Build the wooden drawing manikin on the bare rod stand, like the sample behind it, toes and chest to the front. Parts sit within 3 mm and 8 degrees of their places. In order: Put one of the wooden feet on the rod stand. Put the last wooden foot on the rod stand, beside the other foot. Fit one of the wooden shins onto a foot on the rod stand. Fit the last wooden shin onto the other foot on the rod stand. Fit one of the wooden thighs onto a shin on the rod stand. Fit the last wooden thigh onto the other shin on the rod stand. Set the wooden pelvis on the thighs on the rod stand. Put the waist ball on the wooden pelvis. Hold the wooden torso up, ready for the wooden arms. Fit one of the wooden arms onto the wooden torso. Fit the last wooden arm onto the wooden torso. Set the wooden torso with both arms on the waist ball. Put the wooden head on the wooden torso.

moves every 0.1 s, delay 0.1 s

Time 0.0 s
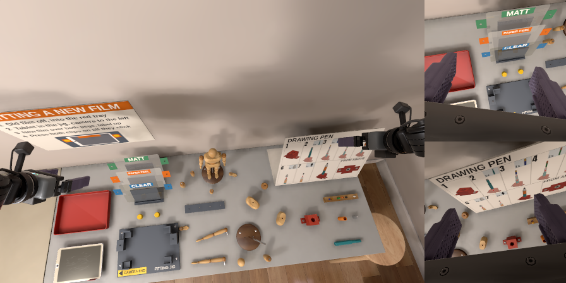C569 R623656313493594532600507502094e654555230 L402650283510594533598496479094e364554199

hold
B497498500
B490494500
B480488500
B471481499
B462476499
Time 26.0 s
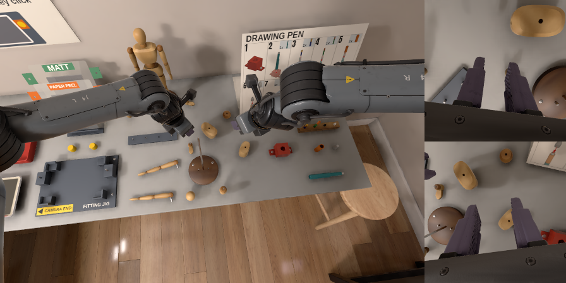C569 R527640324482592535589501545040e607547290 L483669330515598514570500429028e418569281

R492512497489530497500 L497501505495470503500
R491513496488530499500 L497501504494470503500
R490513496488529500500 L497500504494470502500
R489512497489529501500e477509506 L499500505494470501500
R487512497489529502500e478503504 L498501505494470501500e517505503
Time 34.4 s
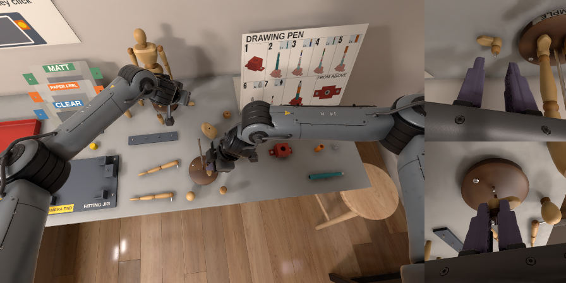C569 R503671297463593496512500401013e599584293 L478672364514587547404500529028e421598275

R499511500 L503525511500499500500
R499509500 L503519509
R500507500 L502513507
R500506500 L500508503
R500505500 L500504501
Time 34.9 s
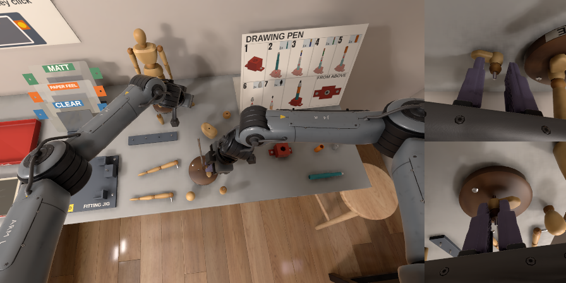C569 R503676297463593495512500401013e598587293 L479682369514587547404500528028e428601276

R500505500
R500505500
R500505500
R500504500
hold
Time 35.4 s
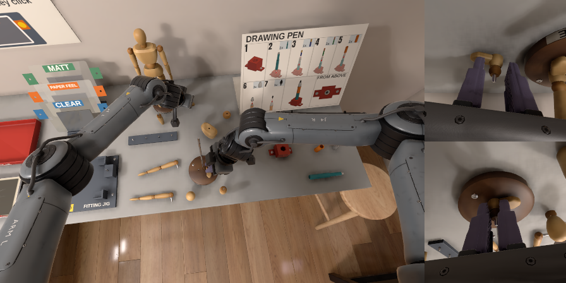C569 R503678297463593495512500401013e598588293 L479682369514587547404500528028e429601276

hold
R500500500
hold
hold
hold
R500500500500500500515 L500500500500500500472
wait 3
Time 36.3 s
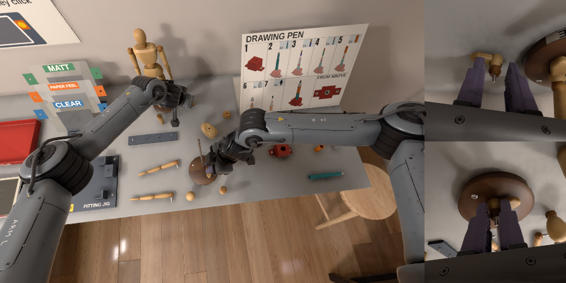C569 R503678297463593495512500401028e598588293 L479682369514587547404500528026e429601276

hold
hold
R500499500 L500499500
R501498501 L500497500
R504492502 L500492496
R510480502500499500500 L501484488500501500500
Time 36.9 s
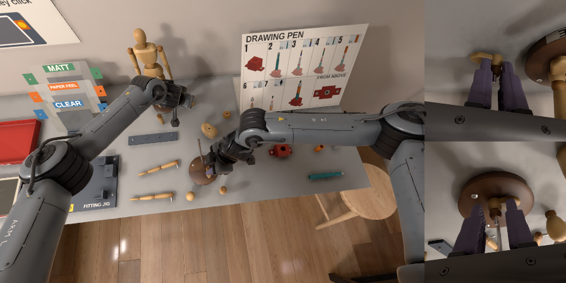C569 R503677297463593495512500401028e599587293 L479681368514587547404500528014e427600276

R514473502501494497500 L503479478500505500500
R516476502502483493500 L505480466499513500500
R515482502503475489500 L506485459498519501500
R514486502504472488500 L505490456498523501500e470493489
R514490503505471488500 L506493455498525501500
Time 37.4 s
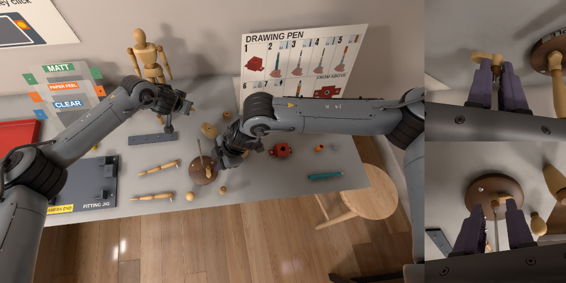C569 R510667298473596491534501406028e598578295 L481672355521588543410500543014e415599272

R515492504507471488500e476476509 L506494455498526500500
R515493505508471489500e479478507 L506495455499526500500
R515494507509471491500e485480505 L507494455500526500500
R514495507510471492500e488477503 L508493454500525500500
R514495508511471493500e488471501 L509493455500525499500
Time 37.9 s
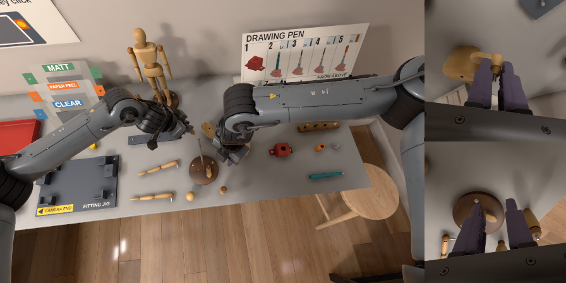C569 R519662301499600499582500442028e587563299 L485667328538589527444499583014e399596264

R514496508512471494500e494477500 L510494456500525499500
R513495508512471496500e503483498 L510493456500523499500
R513495509512472497500e511488497 L510494458500520498500
R512496509513472499500e521498495 L509499461499515498500
R510494508513471500500e529499493 L508502468500510499500
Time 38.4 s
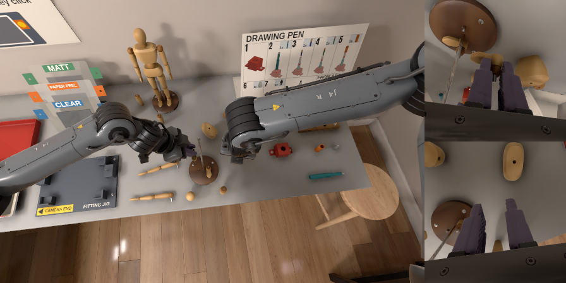C569 R526659306501597523600500494028e590555298 L490664304548587509482500598014e394594260

R510494507513471501500 L505508479
R509493508513471503500 L503509488
R508493507512472504500 L502506495
R509492505510474505500 L501503499
R509491505509476505500
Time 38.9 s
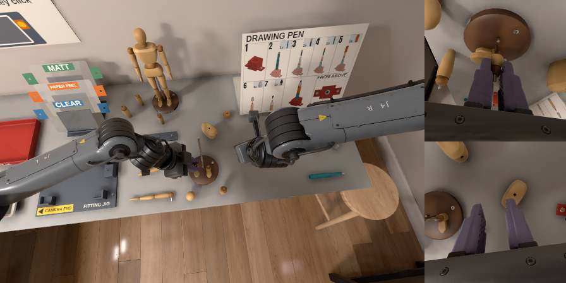C569 R531656310482590540591500542028e608555292 L492667295549587506488500599014e393596258

R509490505507481504500
R509490504504488503500
R509492504502493502500
R506495502
R503498501
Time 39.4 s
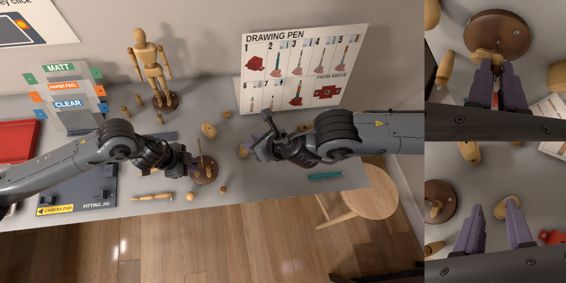C569 R536650312464584541574499567028e630558277 L492667295548587506488500599014e393597258

hold
hold
hold
L501502501499501500500
L502504501
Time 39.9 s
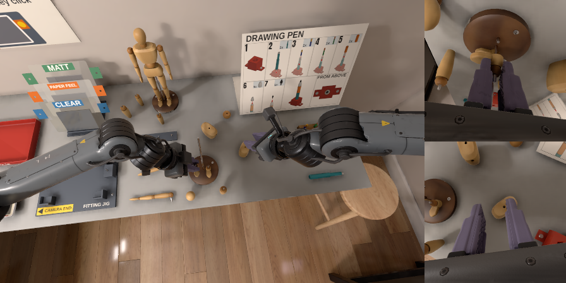C569 R537650312464584541574499567028e630558276 L492668295549587506488500599014e394597259

L503507501500501500500
L503511501500501500500
L502512500
L501510500
L500508500
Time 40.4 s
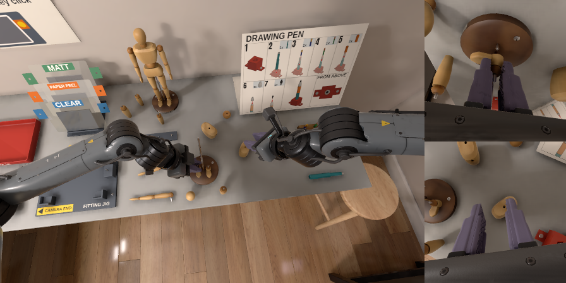C569 R537650312464584541574499567028e630558276 L494673296549587505490501599014e395599259

L500507500
L500506500
L500506500
L500506500
L500505500
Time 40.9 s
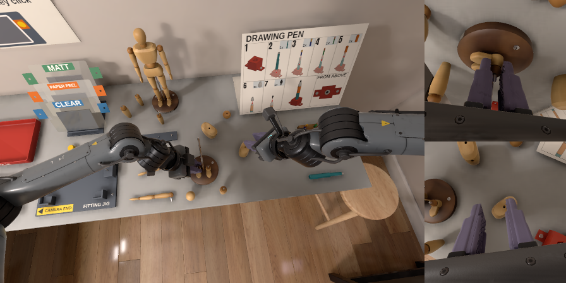C569 R537650312464584541574499567028e630558276 L494676296549587505490501599014e396601258

L500504500
L500503500
L500502500
hold
hold
R500500500500500500514 L500501500500500500528
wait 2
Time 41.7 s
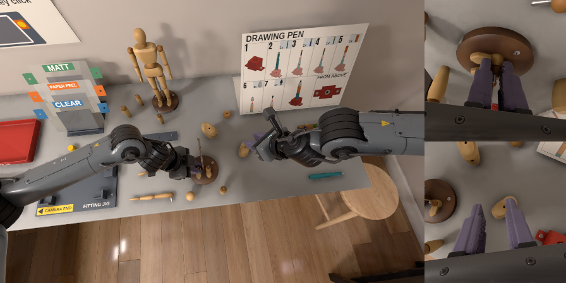C569 R537650312464584541574499567028e630558276 L494678296549587505490500599014e396602258

hold
hold
hold
L500498500
L498496500
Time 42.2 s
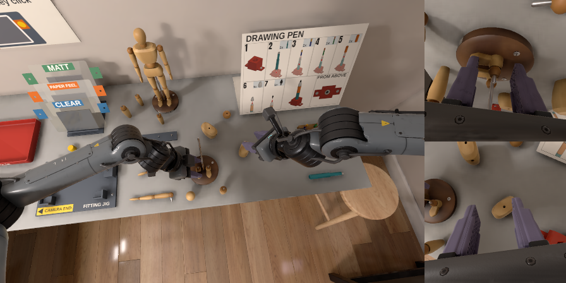C569 R537650312464584541574499567042e630558276 L494678296549587505490500599042e396602258

L492489502
L484480505
R498500500 L475477512500504502500
R496500501 L468480520499512506500
R489501505 L466484527500519509500
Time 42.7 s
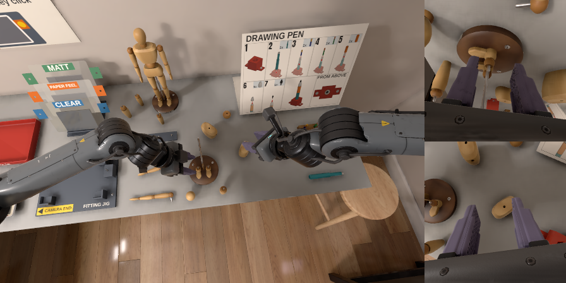C569 R536650312464584541574499567042e630558277 L487670298548588504492500600042e392596257

R479503510500499500500 L468490527501524511500e515472525
R469506514499498499500 L470496525502526513500e521467528
R461508517498498499500 L471498524504527514500e524460529
R458511521498497499500 L471498526506527514500e524463525
R459515524499497499500 L471498526507527514500e522476518
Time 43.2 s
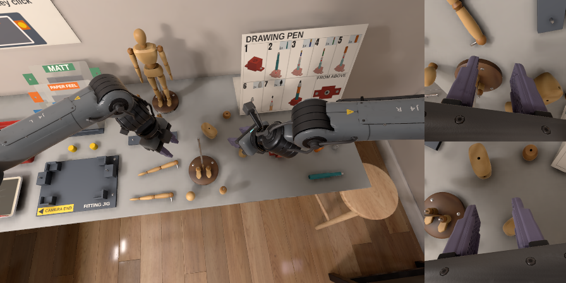C569 R521654319464585538572500569042e610559291 L468666313523597490540500591042e403576273

R460517526500496499500 L472498526509527514500
R461518526500496500500 L474498526511526513500
R459515525500497501500 L475497527512526512500
R457512523501497502500 L476496528514526511500
R454506520503496503500 L477495529515526510500
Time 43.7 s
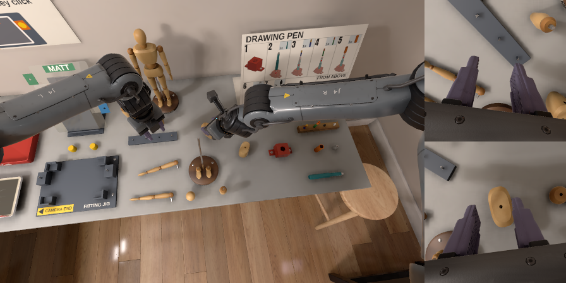C569 R498662333462585535568500574042e588566299 L453664328497600504580500560042e408568276

R452500516504496504500 L478495529516525509500
R451495512503497504500 L480495529518525507500
R452491509503497504500 L481494528518525505500
R456491507503497504500 L481493528519524503500e472493481
R461493505503498503500 L482493529519523501500e471496479
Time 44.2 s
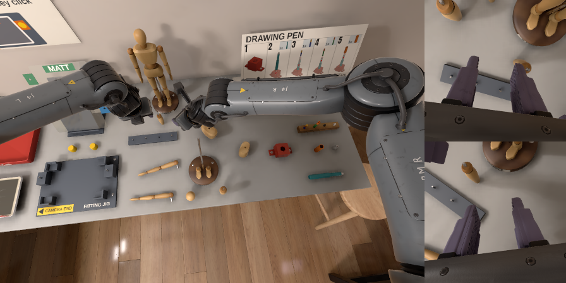C569 R472661340453581537562500578042e569571300 L442661344493592538599500517042e398564270

R469496504 L483494529517521500500
R478499504 L483496530514516499500
R488501504 L486499527510511499500
R495502502 L490502521506506499500
L495503513
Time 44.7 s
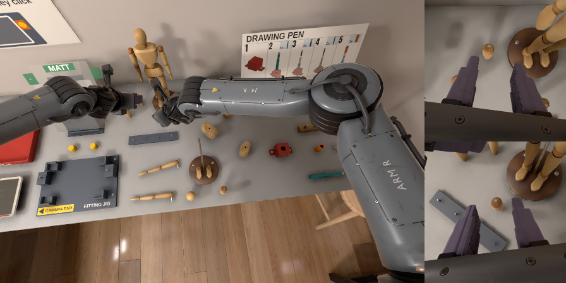C569 R459660342452579538562500579042e559572300 L433659358507580559599501487042e390566264

L499503506
L500501503
L500501501
hold
hold
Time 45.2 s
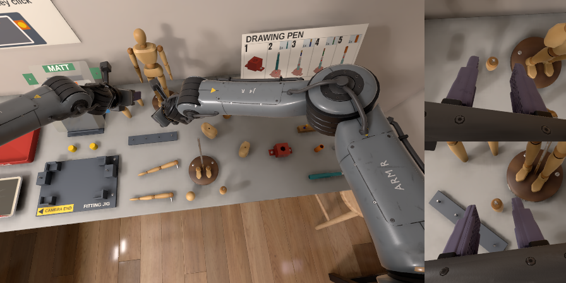C569 R459660342452579538562500579042e559573299 L432660362509579561599500486042e391567265

hold
R498504501
R497509502e493503499
R494519504
R493526506
R492528505
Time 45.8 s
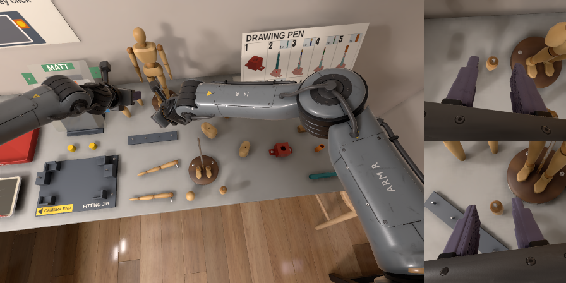C569 R457665344452579538562500579042e556574299 L432660362509579561599500486042e391567264

R494526505
R495520504
R496514503
R498508502
R499504501
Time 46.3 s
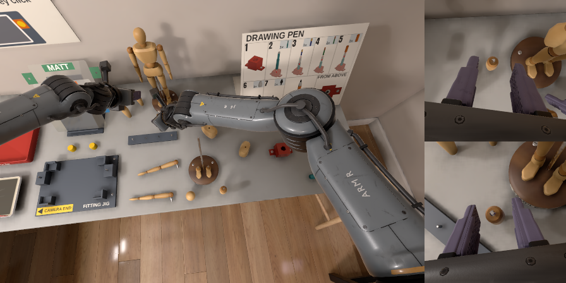C569 R454676346452579538562500579042e549583296 L432660362509579561599500486042e391567264

hold
hold
hold
R500500500500500501460
R500500500500500501460
R501500500500500500460
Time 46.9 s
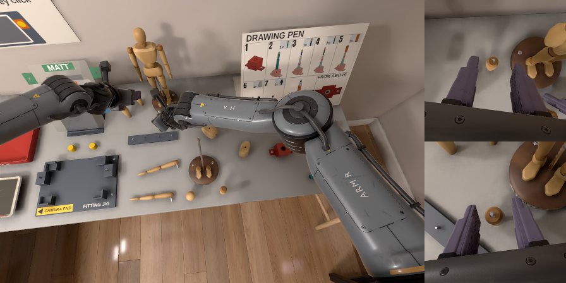C569 R454677346451579538562501579042e548584295 L432660362509579561599500486042e391567264

hold
hold
R500500500500500500466
hold
hold
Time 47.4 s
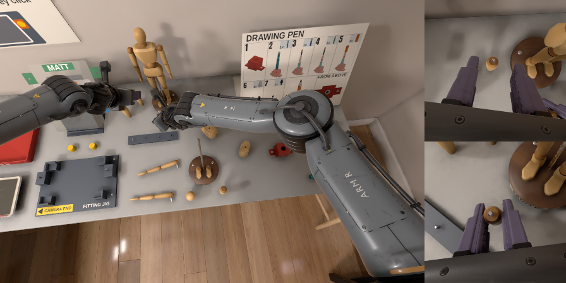C569 R454677346451579538562500579021e549584295 L432660362509579561599500486042e391567264

R500498500
R500496500
R503489498
R508480493500499500500
R517476487500496500500
R527478480501491501500
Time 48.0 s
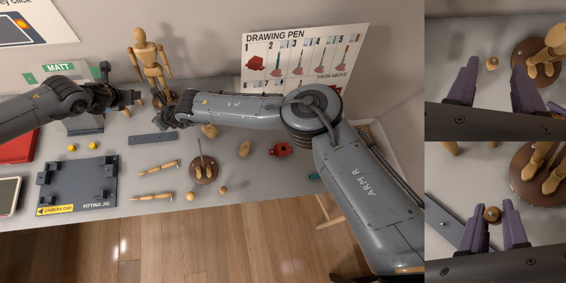C569 R456672345451578538561500579021e552580297 L432660362509579561599500486042e391567264

R535483474501487501500
R539488472500485501500
R540492471500485501500e547482500
R540494470500485500500
R540496470499485500500
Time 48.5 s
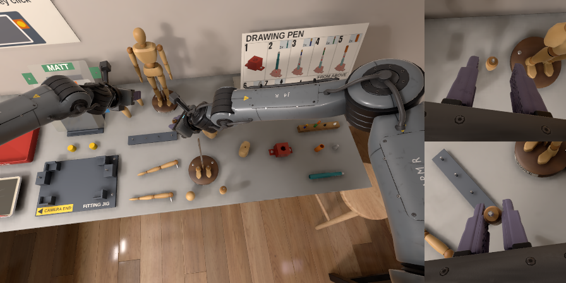C569 R476664330442577526540500592021e582568300 L432660362509579561599500486042e391567265

R540497469499486500500
R540497468499487499500e542494489
R539497468500488499500e543498486
R538498468500489499500e541497485
R537499468499490499500e540501481
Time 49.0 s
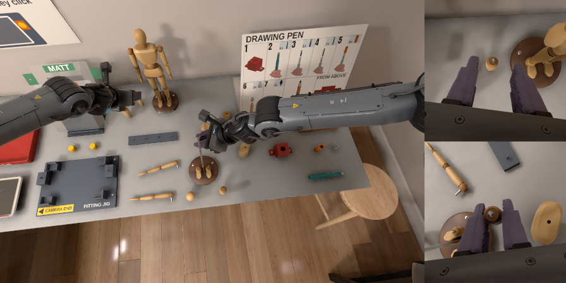C569 R496662314438578512518500598021e601566295 L432661362509579561599500486042e391567265

R534499470499492499500e538506480
R528499472
R518501477500498500500
R505501484
R497501492
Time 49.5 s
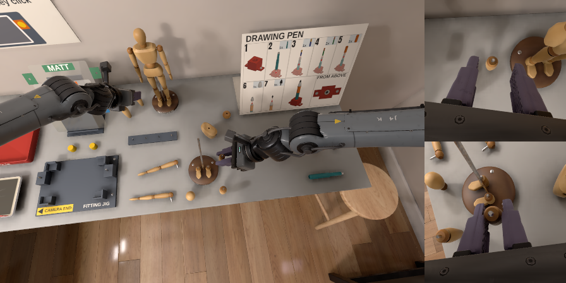C569 R512661299438578504507500600021e619566286 L432660362509579561599500486042e391567265

R495501498
hold
hold
R500500500
hold
hold
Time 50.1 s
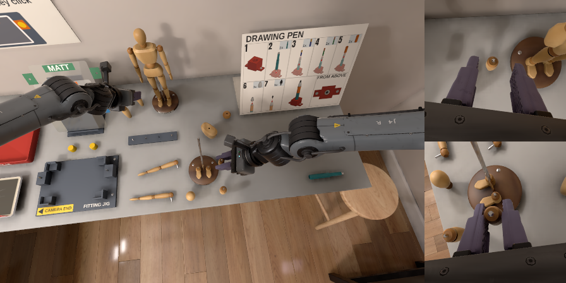C569 R511661297438578504506500600021e618567286 L432660362509579561599500486042e391567265

R494500500 L500504502
R487501500499499500500 L500509504
R482502501 L499518507
R480502501499500499500 L500525509
R484503501 L502527509
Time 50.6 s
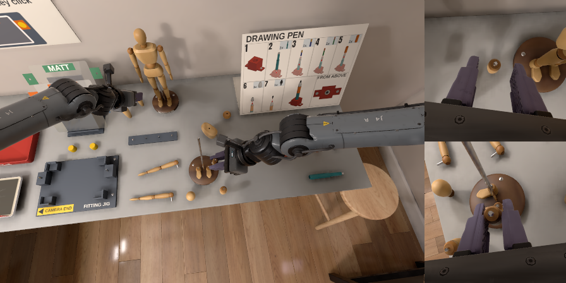C569 R505662297438579503505501600021e614568289 L432666364509579561599500486042e393570266

R488504501 L502525508
R494505501 L501520506
R497504500 L501514504
R499504500 L500508502
R500505500 L500503501
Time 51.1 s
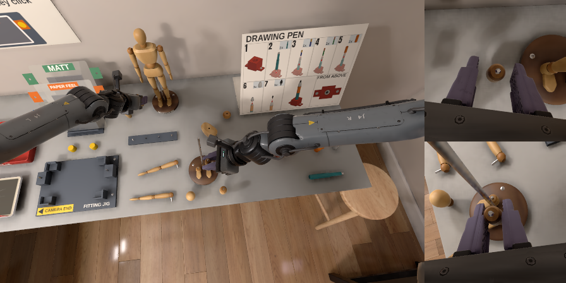C569 R501664297439579503506501600021e608570292 L432677368509579561599500485042e399578270

R500506500
R500506500 L500500501
R500505500
R500504500 L500500500
hold
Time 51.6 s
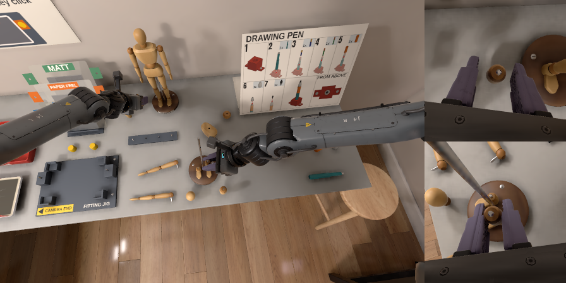C569 R501667297439579503506501600021e607572292 L432678368509579561599500486042e400579270

hold
R501501500500500500527 L500500500500500499460
L500500500500500499460
L500500500500500500460
R500501500 L500500500500500500460
Re497496502
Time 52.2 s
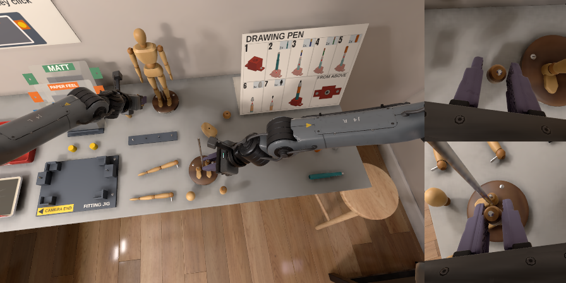C569 R501667297438579503506501600021e608572292 L432677368509579561599500486025e399579270

hold
hold
hold
hold
R502498499 L500497500
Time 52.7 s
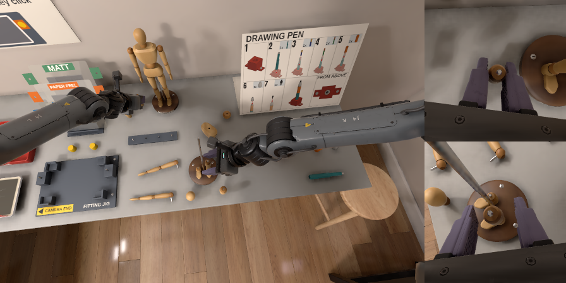C569 R501667297439579503506501600048e607571292 L432677368509579561599500486021e399579270

R507496499 L501493499
R517491497500499500500 L503482496e494485498
R526486492500498499500 L507473490500502500500
R529483480500494498500e529489483 L514472477500507500500
R528484468500490496500e530495481 L521478464500512500500
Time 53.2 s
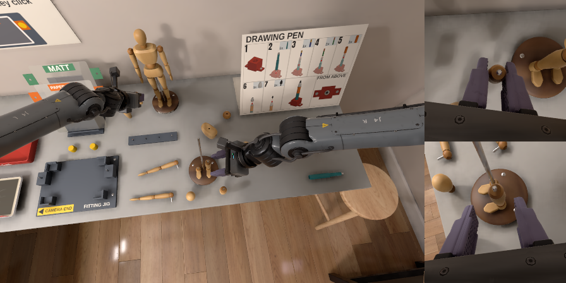C569 R511662293440580500501501600048e617567287 L436667363512579561598500481021e394571267

R523486463500490496500e522495484 L524485457500517500500
R518490467501491497500e514492489 L525491455500521500500
R511499477501494498500e507496495 L526494455500522500500
R504507486500497498500e501504499 L526497454499522500500e482500481
R500507492e498505502 L526497453499522500500e483503480
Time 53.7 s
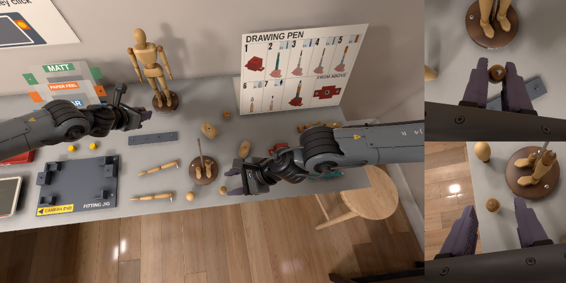C569 R519658278444583494488500599048e624565282 L448662341530579554587500451021e385566258

R499504498e497502502 L525497453500522500500
R500502500 L525497453500522500500
L525497453500522500500
L525497453500522500500
L525497453500521499500e495504491
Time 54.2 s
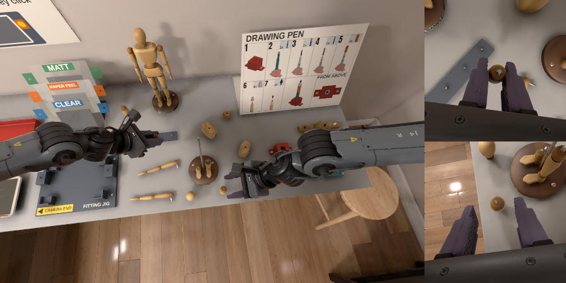C569 R519659277445583493488500599048e624566282 L462660315549579537560501420021e378566249

L527498455499520500500e497506495
L530499460499518500500e503502505
L532501470500513500500
L531503480500508500500
L526503491500504500500
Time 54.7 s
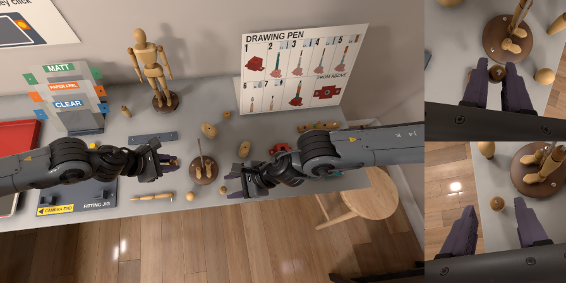C569 R519660277445583493488500599048e624566282 L480660294558579519531500405021e379568252

L519503499500502499500
L510502501
L504501501
hold
hold
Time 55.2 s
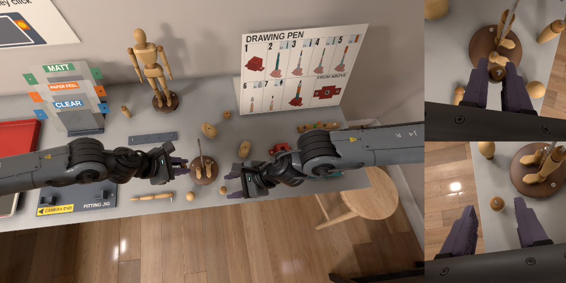C569 R519660277445583493488500599048e624566282 L485661293559578518529500404021e383570256

L500500500
hold
R500501500 L501500500
R499504500 L506501501
R497509500 L512501503500500501500
R494518500 L517502505
R492525499500501501500 L519503506
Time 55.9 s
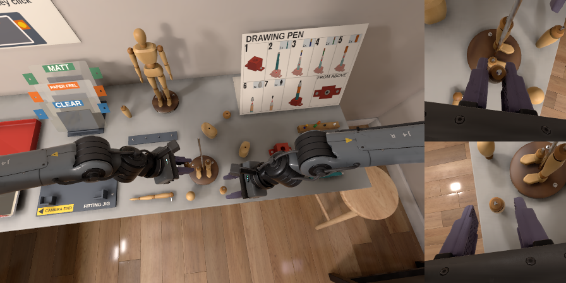C569 R517664277445583493488500599048e621569284 L490661295559579518529500404021e386571260

R491527499 L516504505
R493525499 L511504503
R494520500 L506504502
R496514499e494513501 L503505501499500500500
R498508499e500511498 L501505500
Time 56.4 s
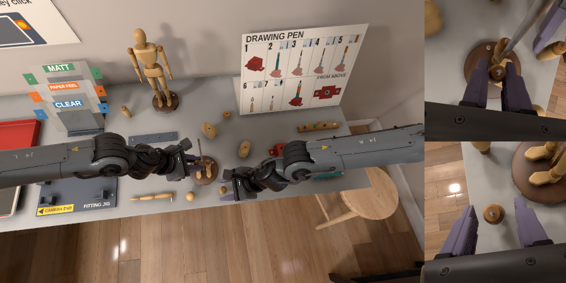C569 R514676277444583493488500599048e617577286 L495663296559579518529500404021e391573264

R499503500e502508497 L500505500e502500502
R500501500e502504498 L500506500e503500502
Re501501499 L500506500
L500505500
L500503500
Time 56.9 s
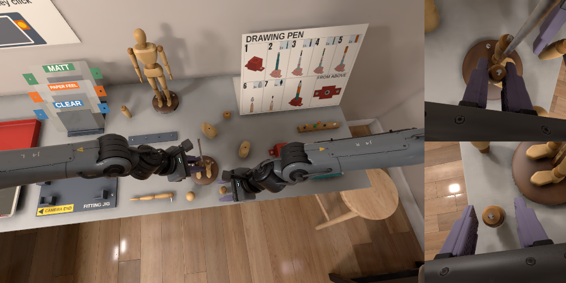C569 R514677277444583493489500599048e617581285 L495667296559579517529500404021e392574265

hold
hold
R500500500500500500460 L500501500500500500517
R500500500500500500460
R500500500500500500460
R500500500500500500460
